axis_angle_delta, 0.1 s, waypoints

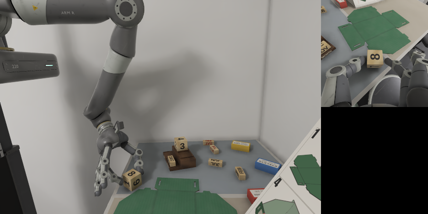R 404 51 38, 55 -52 -65, -65 -76 6, 55, tips 0 -39 176, 30 102 173, 0 39 178, -30 104 172. Base. Camera 582 -465 392, -11 96 -24, 99 10 -6

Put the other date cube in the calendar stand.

position: 0.2 0.0 3.3; rotation: 0.07 -0.03 -1.00 7.5; gripper: 6.7; thumb: 0.0 -0.7 0.0; index: 0.0 2.2 -1.5; middle: 0.0 0.5 0.0; ring: 0.0 1.9 -1.4
base: 0.1 0.0 0.0
